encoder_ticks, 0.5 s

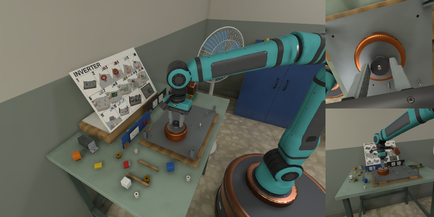R joints -47 -2 105 0 77 117, 450 419 925, 0 -1 -100, 94 35 0, 36. Base. Camera 77 818 1385, 62 -53 -58, -66 -75 -1
1511,2028,3247,2047,2919,3376,36,0,0,2048

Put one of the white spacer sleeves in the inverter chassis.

1509,2083,3143,2022,2917,3389,22,0,0,2048
